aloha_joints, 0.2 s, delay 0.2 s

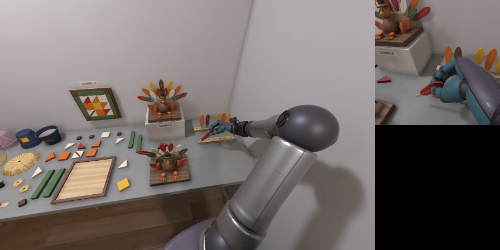R joints 65 35 24 100 64 49 -67, 526 -198 131, 22 66 -72, 97 -21 11, 0, tips 15 41 124, 24 56 125, 7 54 125, -10 43 55, -22 42 51. Torso joints 545. Base. Head -20 40. Camera 21 124 681, 72 -26 -64, -34 -94 0
[1.134, 0.609, 0.427, 1.750, 1.123, 0.851, -1.168, 0.00, 0.015, 0.041, 0.124, 0.024, 0.056, 0.125, 0.007, 0.054, 0.125, -0.010, 0.043, 0.055, -0.022, 0.042, 0.051, 0.545, 0.000, 0.000, 0.000, -0.342, 0.697]

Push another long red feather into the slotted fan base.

[1.244, 0.719, 0.529, 1.948, 1.335, 0.968, -1.342, 0.00, 0.016, 0.056, 0.118, 0.022, 0.049, 0.123, 0.006, 0.046, 0.122, -0.011, 0.043, 0.055, -0.022, 0.042, 0.050, 0.545, 0.000, 0.000, 0.000, -0.339, 0.699]
